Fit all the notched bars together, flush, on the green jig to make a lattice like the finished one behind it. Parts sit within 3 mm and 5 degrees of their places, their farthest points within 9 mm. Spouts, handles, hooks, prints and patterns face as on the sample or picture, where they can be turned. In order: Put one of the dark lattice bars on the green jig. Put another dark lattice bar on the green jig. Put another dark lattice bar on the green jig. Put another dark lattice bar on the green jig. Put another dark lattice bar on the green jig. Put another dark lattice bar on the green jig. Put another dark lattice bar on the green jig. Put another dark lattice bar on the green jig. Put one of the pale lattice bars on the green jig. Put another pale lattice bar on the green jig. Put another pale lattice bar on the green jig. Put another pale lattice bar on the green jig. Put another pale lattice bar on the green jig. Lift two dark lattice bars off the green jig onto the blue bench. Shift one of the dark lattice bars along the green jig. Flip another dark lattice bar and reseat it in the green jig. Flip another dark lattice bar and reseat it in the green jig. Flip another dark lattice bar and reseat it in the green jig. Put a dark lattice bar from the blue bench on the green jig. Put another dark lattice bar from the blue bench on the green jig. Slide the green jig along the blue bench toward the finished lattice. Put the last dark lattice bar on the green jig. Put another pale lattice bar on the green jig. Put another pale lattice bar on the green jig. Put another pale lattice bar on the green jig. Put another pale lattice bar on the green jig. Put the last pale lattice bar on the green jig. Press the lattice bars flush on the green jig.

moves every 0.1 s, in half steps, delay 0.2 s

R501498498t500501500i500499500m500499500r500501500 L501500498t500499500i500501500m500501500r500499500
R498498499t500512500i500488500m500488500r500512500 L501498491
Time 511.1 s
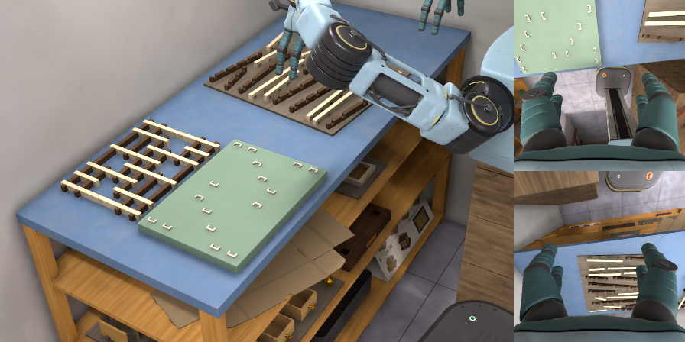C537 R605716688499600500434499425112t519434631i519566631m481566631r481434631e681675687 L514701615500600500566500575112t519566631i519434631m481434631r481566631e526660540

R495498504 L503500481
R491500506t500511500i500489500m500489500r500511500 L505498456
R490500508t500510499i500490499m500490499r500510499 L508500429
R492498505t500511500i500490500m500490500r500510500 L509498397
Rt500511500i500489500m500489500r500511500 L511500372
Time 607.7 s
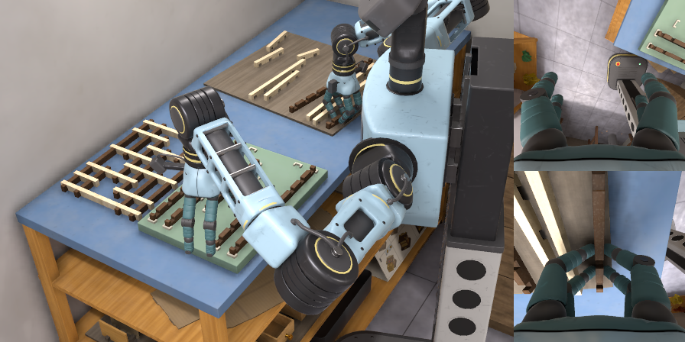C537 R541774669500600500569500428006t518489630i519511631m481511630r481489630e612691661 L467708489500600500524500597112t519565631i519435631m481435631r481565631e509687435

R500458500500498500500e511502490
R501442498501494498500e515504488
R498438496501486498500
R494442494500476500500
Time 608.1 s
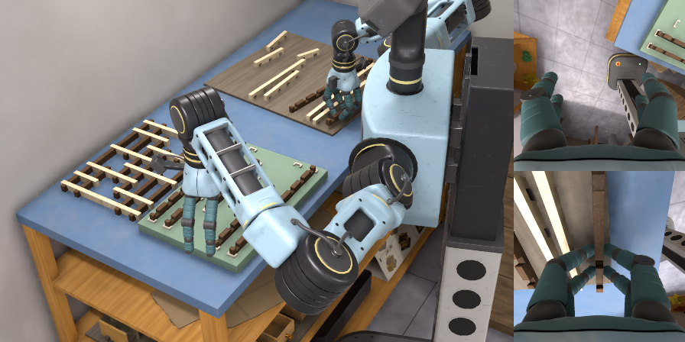C537 R541770669500600500570500428006t518489630i519511631m481511630r481489630e613691660 L467708489500600500524500597112t519565631i519435631m481435631r481565631e509687435

R491458492500464500500
R488472490500456500500
R483486486500450500500
R477492483500448500500
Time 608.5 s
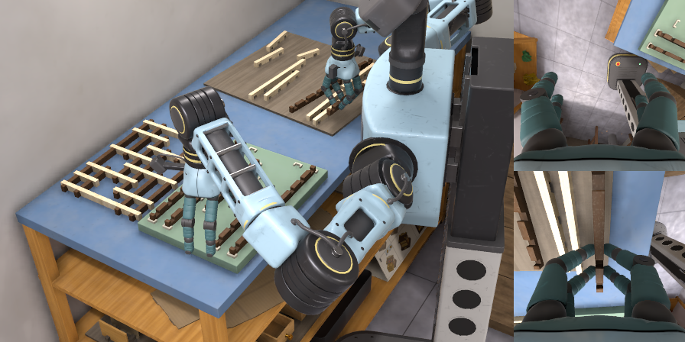C537 R540762669500600500578500438006t518489630i519511631m481511630r481489630e615692659 L467708489500600500524500597112t519565631i519435631m481435631r481565631e509687435

R474496478500446500500
R468498475500446500500
R463500472500446500500e467512529
R460500470500446500500e461516532
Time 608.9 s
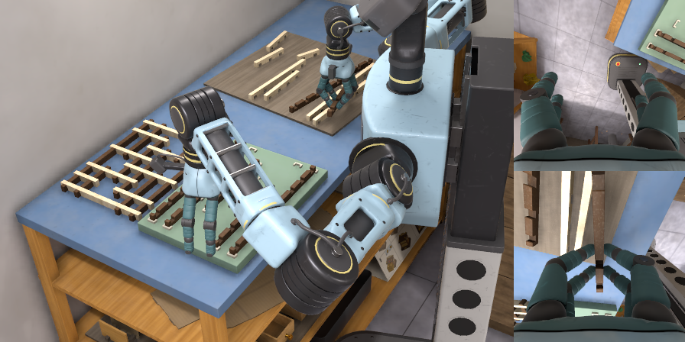C537 R537760666500600500593500462006t518489630i519511631m481511630r481489630e612692661 L467708489500600500524500597112t519565631i519435631m481435631r481565631e509687435

R457500468500446500500e460518533
R456498465499446502500
R454498464499446502500
R454500464499446502500
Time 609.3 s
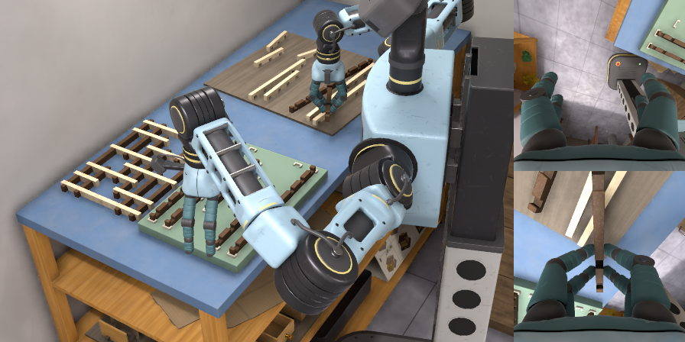C537 R530761662501600500600499491006t518489630i519511631m481511630r481489630e606694666 L467708489500600500524500597112t519565631i519435631m481435631r481565631e509687435

R454500464502446501500
R454500464502446501500
R454498464502446501500
R454498464500446500500
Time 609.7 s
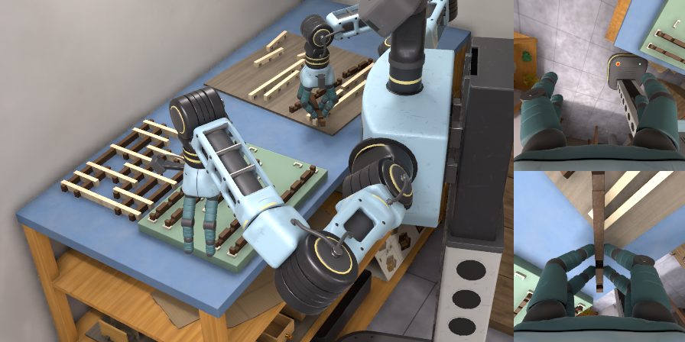C537 R523761656500600500598500520006t518489630i519511631m481511630r481489630e598696671 L467708489500600500524500597112t519565631i519435631m481435631r481565631e509687435

R454500464500446500500
R454500464499446502500
R452500464499446502500
R453498463499446502500
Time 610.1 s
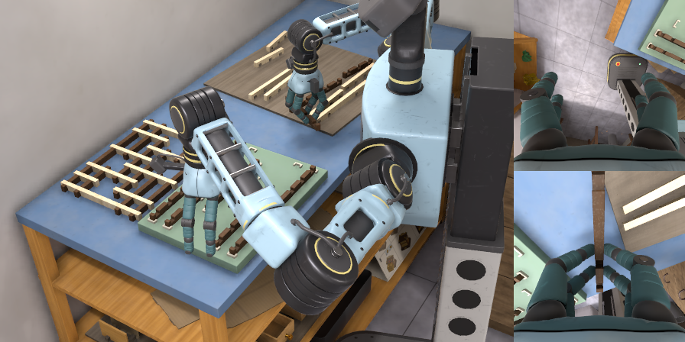C537 R515761651501600501588499548006t518489630i519511631m481511630r481489630e588698675 L467708489500600500524500597112t519565631i519435631m481435631r481565631e509687435

R453498463500446500500
R454498464500446500500
R453500465500446500500
R453500465499446502500
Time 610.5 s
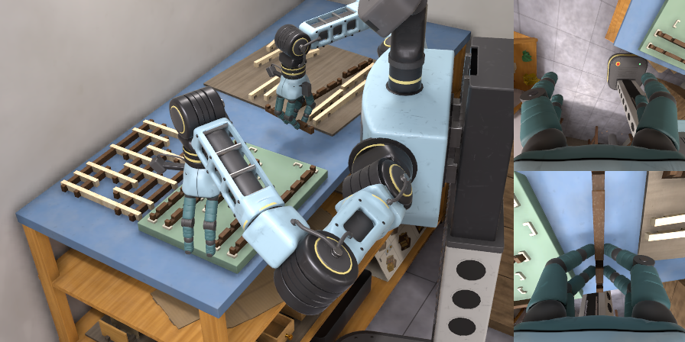C537 R508761645500600500570499571006t518489630i519511631m481511630r481489630e578701677 L467708489500600500524500597112t519565631i519435631m481435631r481565631e509687435

R454500464499446502500
R454498464501446503500
R454498464502446501500e434512496
R453498463502446501500e433510493
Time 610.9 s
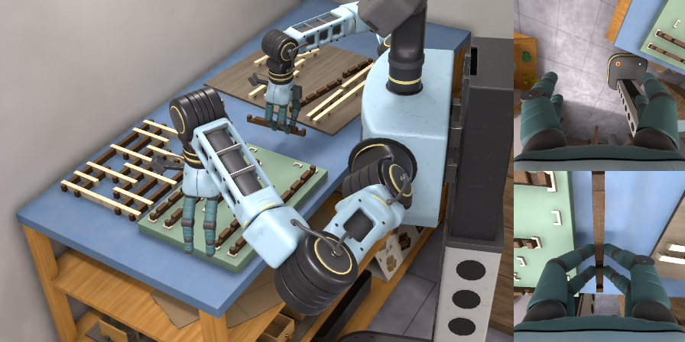C537 R500761640500600500547500588006t518489630i519511631m481511630r481489630e567705678 L467708489500600500524500597112t519565631i519435631m481435631r481565631e509687435

R452498464500446500500e434508491
R453500465500446500500e438510489
R455500466499446502500e440510486
R458500466499446502500e441506484
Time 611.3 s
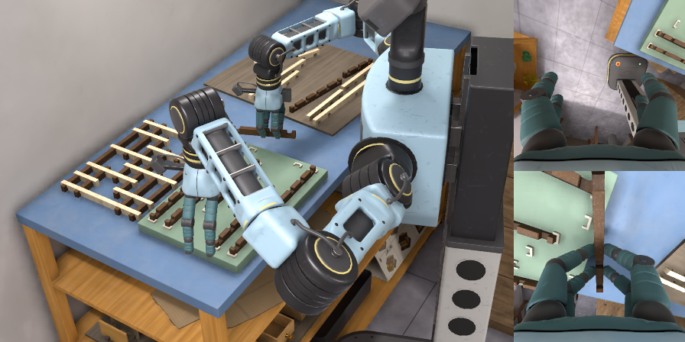C537 R492761634500600501519499598006t518489630i519511631m481511630r481489630e557706677 L467708489500600500524500597112t519565631i519435631m481435631r481565631e509687435

R459498467499446502500
R461498468500446500500
R462498471502446501500
R465498473501446503500
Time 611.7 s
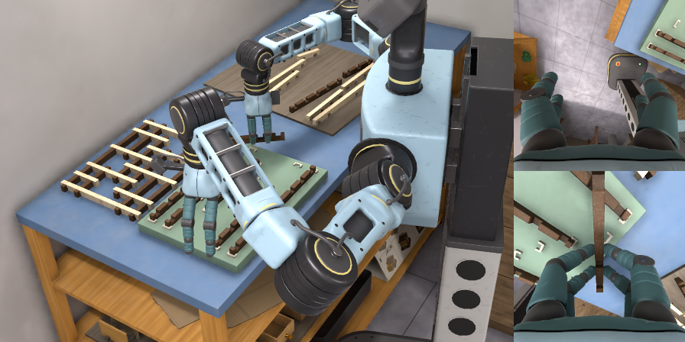C537 R485761629500600500490500599006t518489630i519511631m481511630r481489630e547708675 L467708489500600500524500597112t519565631i519435631m481435631r481565631e509687435

R468498475501446503500
R472498477499446502500
R474500481500446500500
R477500483500446500500
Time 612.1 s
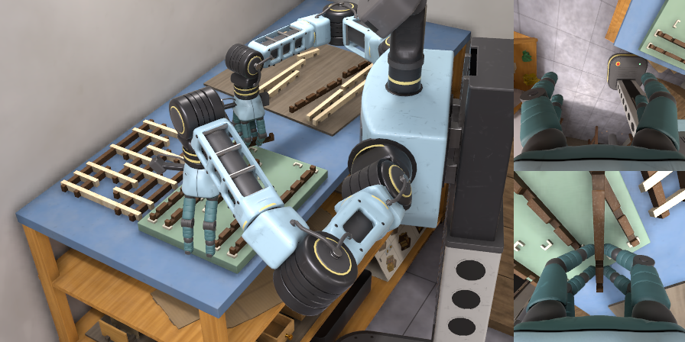C537 R480761625500600501461499592006t518489630i519511631m481511630r481489630e540708672 L467708489500600500524500597112t519565631i519435631m481435631r481565631e509687435

R481500485500446500500
R484500488499448502500
R488502490499450502500
R491506492499456502500
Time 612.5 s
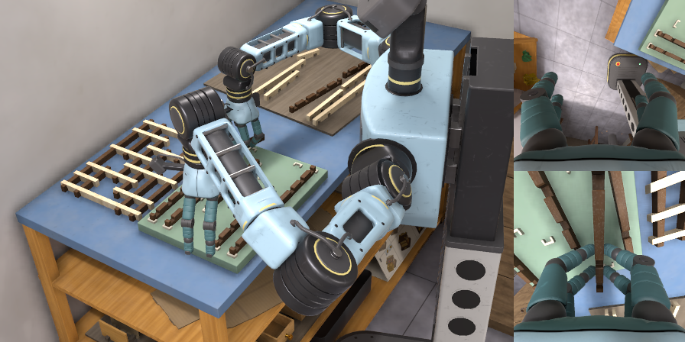C537 R476761622500600500436500577006t518489630i519511631m481511630r481489630e536709670 L467708489500600500524500597112t519565631i519435631m481435631r481565631e509687435

R494514494500464500500
R496522495502474501500
R499524497
R500522500500492500500
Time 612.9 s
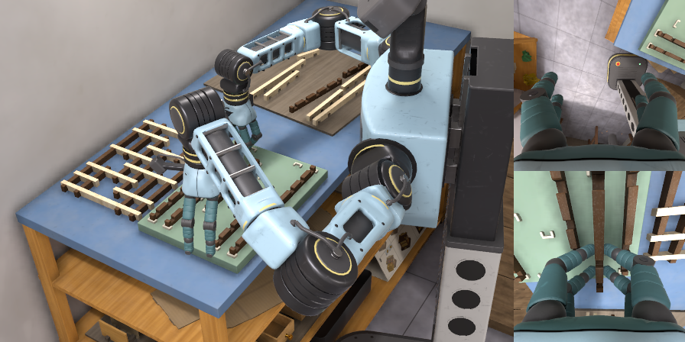C537 R474762621500600500420500560006t518489630i519511631m481511630r481489630e534709669 L467708489500600500524500597112t519565631i519435631m481435631r481565631e509687435

R502516501
hold
hold
hold
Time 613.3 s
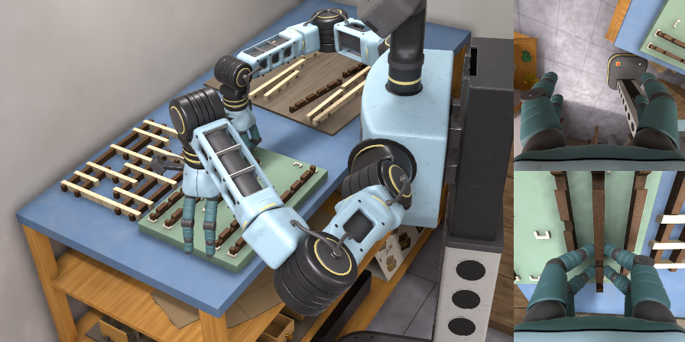C537 R474765621500600500417500556006t518489630i519511631m481511630r481489630e533711668 L467708489500600500524500597112t519565631i519435631m481435631r481565631e509687435

hold
R499502497
R495502497499500502500
R495506497
R497508498
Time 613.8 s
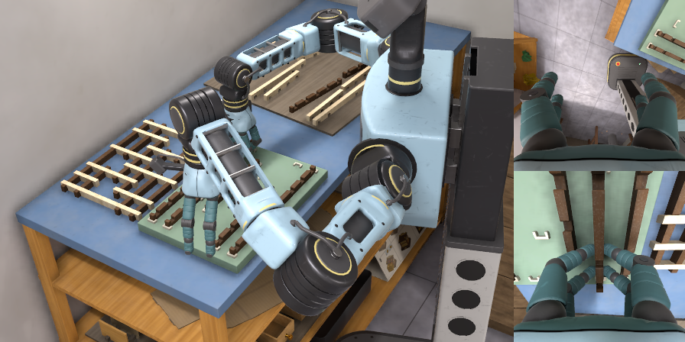C537 R474766620500600500417500556006t518489630i519511631m481511630r481489630e533711668 L467708489500600500524500597112t519565631i519435631m481435631r481565631e509687435

R501512498
R503514499
R503514499
R502512501
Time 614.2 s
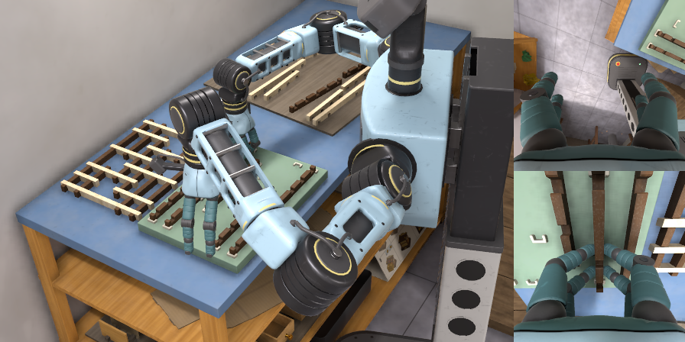C537 R473767620500600500417500556006t518489630i519511631m481511630r481489630e533711668 L467708489500600500524500597112t519565631i519435631m481435631r481565631e509687435

R502510501
Rt500508497i500486494m500487494r500513495
R502504501t500503499i500495498m500495498r500504498
Rt500499500i500501500m500501500r500499500
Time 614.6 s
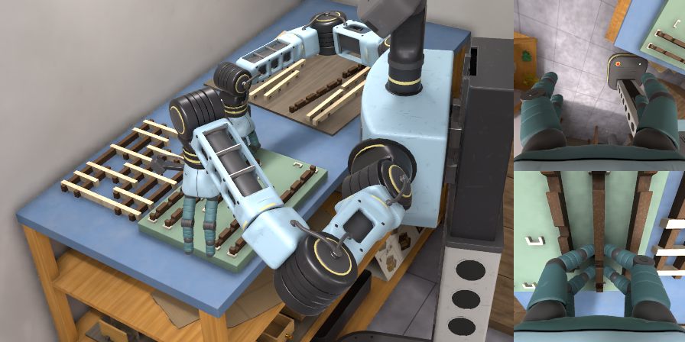C537 R473769620500600500417500556006t518489630i519511631m481511630r481489630e533712668 L467708489500600500524500597112t519565631i519435631m481435631r481565631e509687435

Rt500497500i500503500m500503500r500497500
Rt500496500i500504500m500504500r500496500
hold
R503500499
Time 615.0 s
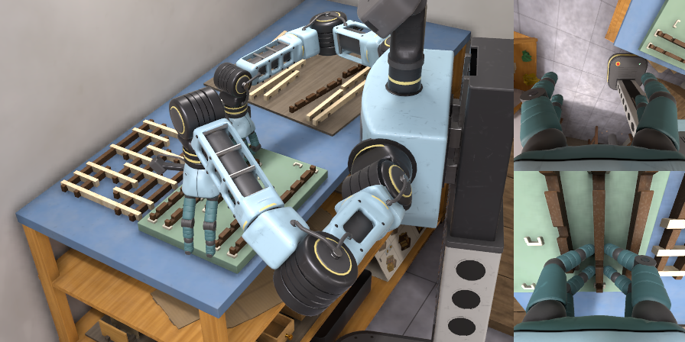C537 R473770620500600500417500556011t518486631i519514631m481514630r481486630e533712668 L467708489500600500524500597112t519565631i519435631m481435631r481565631e509687435

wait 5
R502500501
hold
R503500502
hold
hold
R502500501
hold
hold
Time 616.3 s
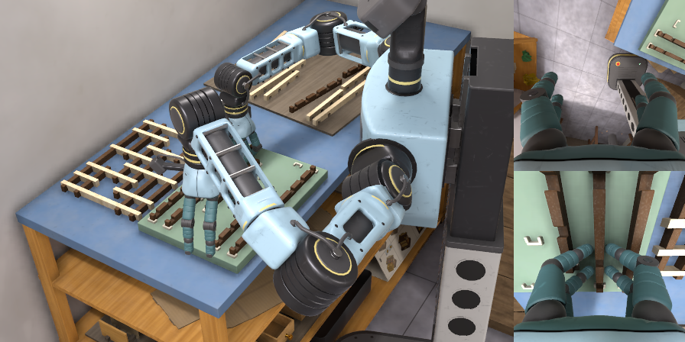C537 R473770620500600500417500556016t518484631i519516631m481516630r481484630e533712668 L467708489500600500524500597112t519565631i519435631m481435631r481565631e509687435

R502490501
R502480501
R503468502i500501500
R506462506t500499500m500501500r500499500
R514466519500502500500i500502500m500502500
R524474537500504500500t500498500
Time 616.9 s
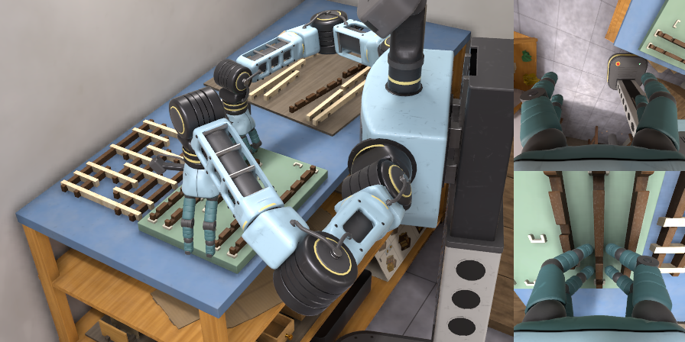C537 R473767620500600500417500556016t518484631i519516631m481516630r481484630e533712668 L467708489500600500524500597112t519565631i519435631m481435631r481565631e509687435

R541486562500506500500r500499500
R557492586500508500500
R571496607500508500500
R579498622501510498500
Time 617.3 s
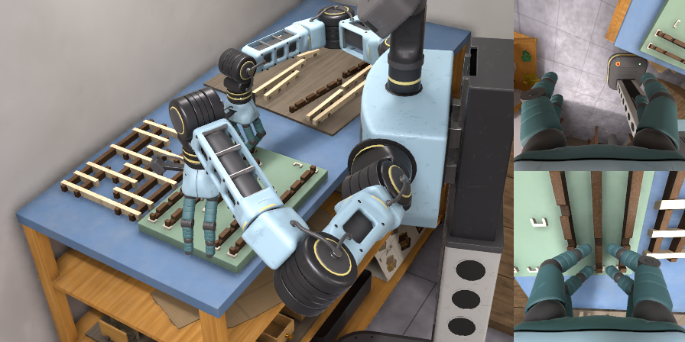C537 R477763626499600500418500558020t518482631i519518631m481518630r481483630e537710671 L467708489500600500524500597112t519565631i519435631m481435631r481565631e509687435

R583500629501510498500
R584500632501512498500
R586500633501512498500
R586498633503512499500
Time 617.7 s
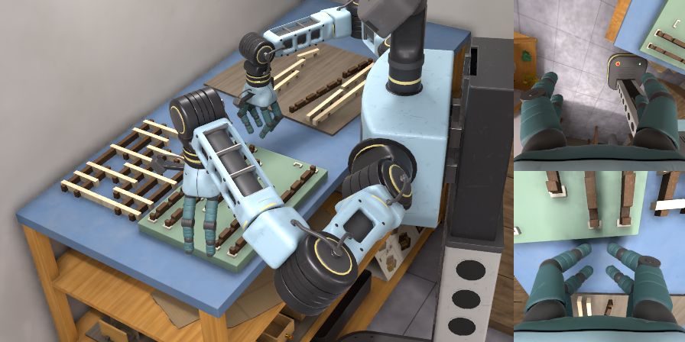C537 R489763645499600500421500562020t518482631i519518631m481518630r481483630e555707677 L467708489500600500524500597112t519565631i519435631m481435631r481565631e509687435

R587498632503510499500
R587498632503510499500
R583500627501510498500
R577502621501510498500
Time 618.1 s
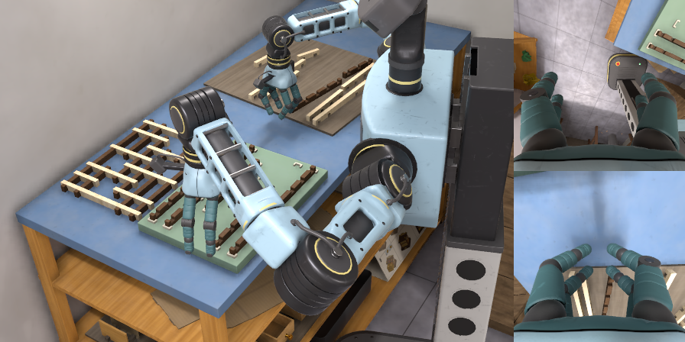C537 R502763665499600500425500566020t518482631i519518631m481518630r481483630e575703678 L467708489500600500524500597112t519565631i519435631m481435631r481565631e509687435

R568508605501510498500
R557514589e543494489
R545520567502506501500
R534518548502504501500
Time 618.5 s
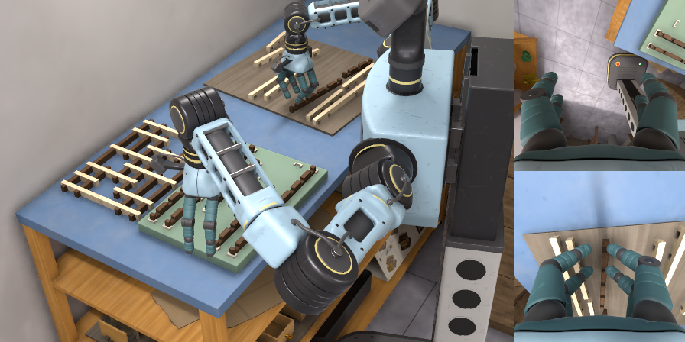C537 R513764684500600500429500570020t518482631i519518631m481518630r481483630e588699675 L467708489500600500524500597112t519565631i519435631m481435631r481565631e509687435

R522514528
R512508515
hold
hold
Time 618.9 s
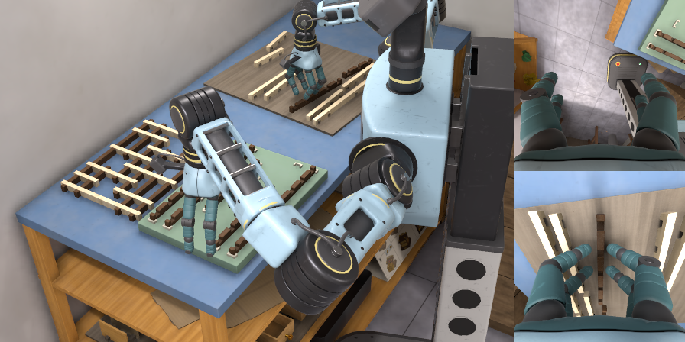C537 R518766691499600500430500572020t518482631i519518631m481518630r481483630e592698674 L467708489500600500524500597112t519565631i519435631m481435631r481565631e509687435

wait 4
R501498498
hold
hold
R499508497500502500500
R498520496
R498530496
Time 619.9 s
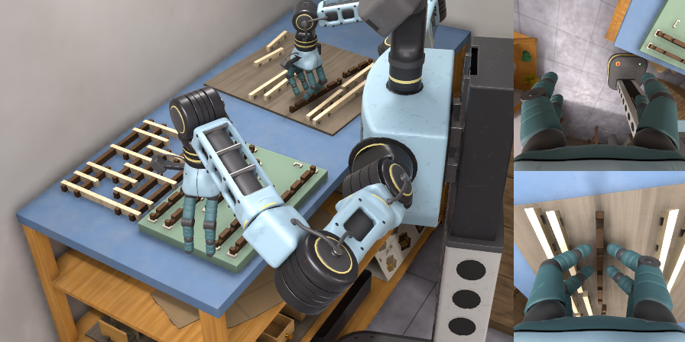C537 R519767692500600500430500572020t518482631i519518631m481518630r481483630e592698674 L467708489500600500524500597112t519565631i519435631m481435631r481565631e509687435

R499532497
R501528498500500500500
R503522499
R501514498
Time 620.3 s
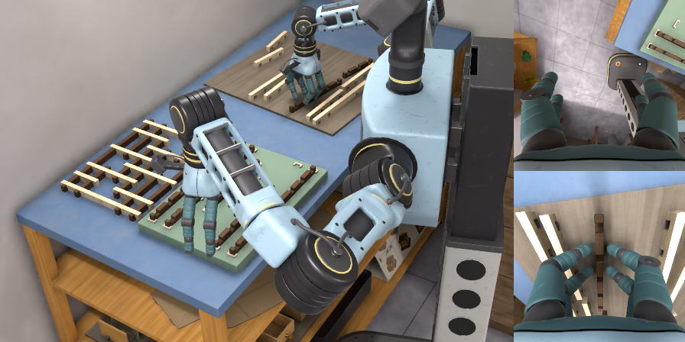C537 R518771692500600500431500572020t518482631i519518631m481518630r481483630e591699674 L467708489500600500524500597112t519565631i519435631m481435631r481565631e509687435

hold
hold
Rt500504500i500496500m500497500r500503500
hold
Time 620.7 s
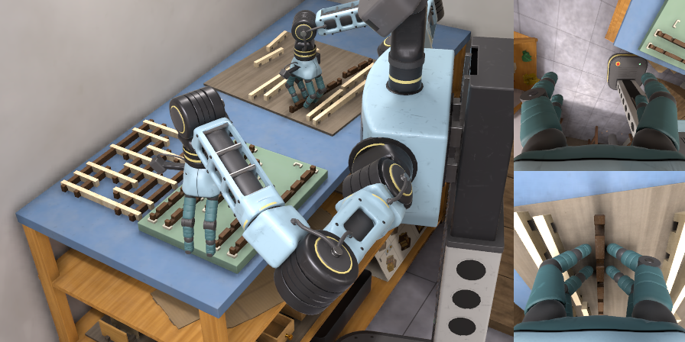C537 R518774692500600500431500572020t518482631i519518631m481518630r481483630e590699674 L467708489500600500524500597112t519565631i519435631m481435631r481565631e509687435

Ri500496501m500497501r500503501
Rt500504501i500496501m500497501r500503501
Rt500504500i500495500m500496500r500504500
Rt500504500i500494499m500495500r500505500
Rt501500500i500499499m500495500r500505500
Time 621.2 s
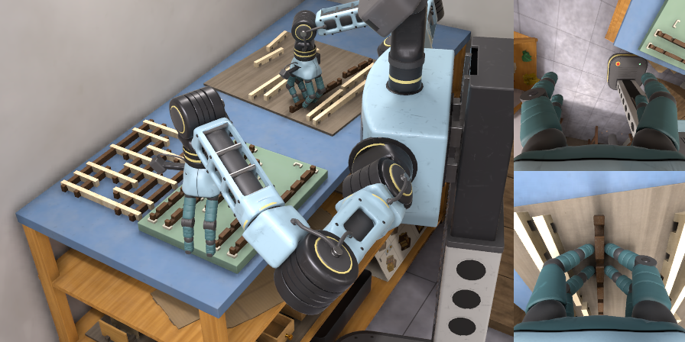C537 R518774691500600500431500572012t518486631i519514631m481515631r481485631e590699674 L467708489500600500524500597112t519565631i519435631m481435631r481565631e509687435

Rt500503499i500494498m500496499r500504499
Rt500508497i500487495m500489495r500511495
Rt500513494i500480491m500483491r500517491
R502498501t500513494i500480490m500481490r500519490
R503490499m500482491
R503478499
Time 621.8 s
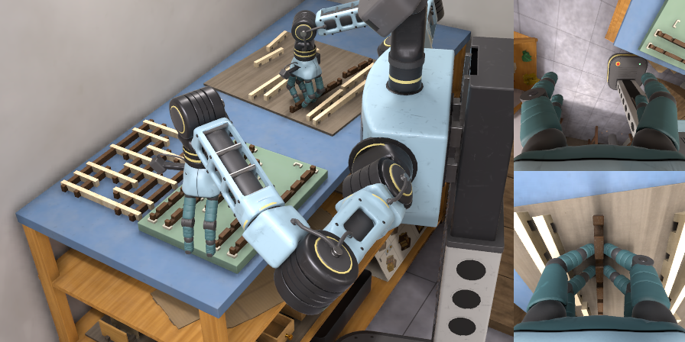C537 R518774692500600500431500572007t518488631i519511631m481512631r481489631e590699674 L467708489500600500524500597112t519565631i519435631m481435631r481565631e509687435

R501460498500502500500
R500444496500504500500
R498438492500512500500
R497442486500522500500
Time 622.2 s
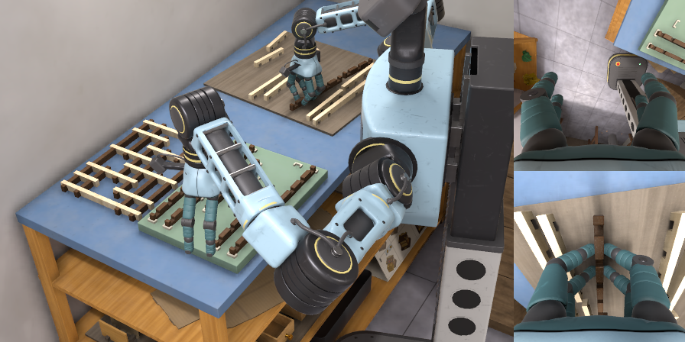C537 R518771692500600500431500573006t518489631i519511631m481511631r481489631e590699674 L467708489500600500524500597112t519565631i519435631m481435631r481565631e509687435

R492456479500532500500
R491470470498540499500
R487484461498546499500
R484492451500550500500
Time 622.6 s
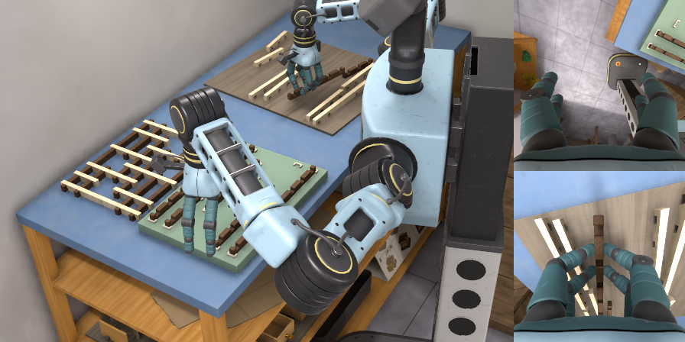C537 R517762690500600500438500579006t518489631i519511631m481511631r481489631e592698674 L467708489500600500524500597112t519565631i519435631m481435631r481565631e509687435

R480496442500552500500
R477498436500552500500
R476498430500552500500
R474498426498552499500
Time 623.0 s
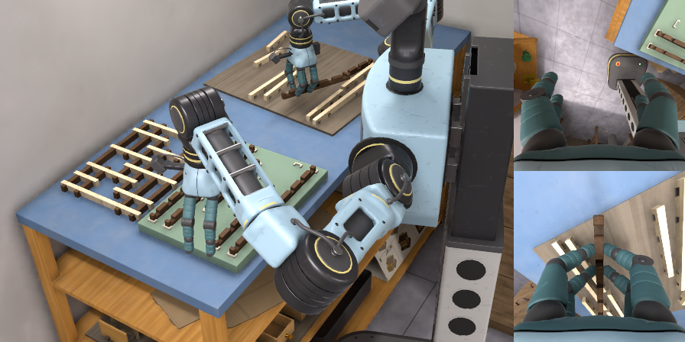C537 R515760683500600500460500592006t518489631i519511631m481511631r481489631e590698674 L467708489500600500524500597112t519565631i519435631m481435631r481565631e509687435

R472498425498554499500
R473500423499554502500
R473500423499554502500
R473500423499552502500
